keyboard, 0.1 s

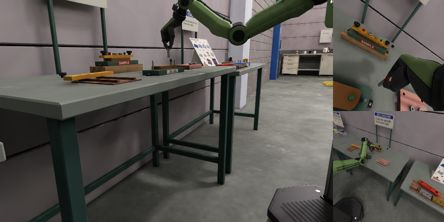R 11 -39 1193, 2 100 -2, -76 3 65, 1, tips 17 35 124, 16 57 126, 7 45 63, -10 43 56. Base. Camera 944, -1 24 97, 100 2 0

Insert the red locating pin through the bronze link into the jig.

> a8 f2 s21 q4 x1
